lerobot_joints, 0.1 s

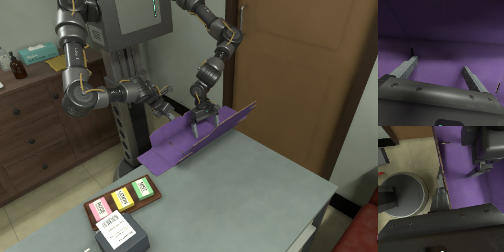R joints 54 30 -102 118 -35 -46 54, 352 -45 844, 21 46 -86, 97 -2 23, 0. L joints 59 9 -96 82 -67 -39 146, 477 47 797, 21 -4 -98, -18 -98 0, 109. Torso joints 847. Base. Camera 1193 -676 1609, -60 52 -61, 68 73 -5
{"right_j1.pos": 53.7, "right_j2.pos": 30.0, "right_j3.pos": -102.0, "right_j4.pos": 118.1, "right_j5.pos": -34.7, "right_j6.pos": -45.5, "right_j7.pos": 54.1, "right_grip.pos": 0, "left_j1.pos": 59.3, "left_j2.pos": 9.2, "left_j3.pos": -95.9, "left_j4.pos": 82.4, "left_j5.pos": -66.5, "left_j6.pos": -39.2, "left_j7.pos": 145.8, "left_grip.pos": 99, "t1.pos": 846.6, "forward.pos": 0.0, "left.pos": 0.0, "turn_left.pos": 0.0}

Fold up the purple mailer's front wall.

{"right_j1.pos": 57.6, "right_j2.pos": 28.7, "right_j3.pos": -99.8, "right_j4.pos": 110.9, "right_j5.pos": -40.9, "right_j6.pos": -32.0, "right_j7.pos": 59.7, "right_grip.pos": 0, "left_j1.pos": 58.7, "left_j2.pos": 9.2, "left_j3.pos": -96.4, "left_j4.pos": 80.9, "left_j5.pos": -64.8, "left_j6.pos": -38.6, "left_j7.pos": 143.6, "left_grip.pos": 100, "t1.pos": 845.8, "forward.pos": 0.1, "left.pos": 0.0, "turn_left.pos": 0.0}
